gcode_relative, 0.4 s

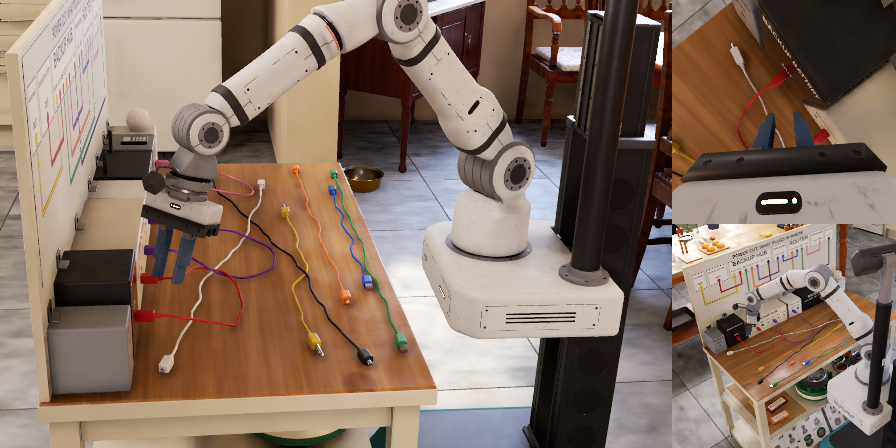R 648 309 851, 23 16 -96, 85 -51 12, 25. Base. Camera 555 1654 1471, -11 -92 -37, -99 11 3

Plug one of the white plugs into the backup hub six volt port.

G91 G1 X-4.7 Y84.2 Z-11.1 A-0.2 B-0.8 C8.7 S24.9
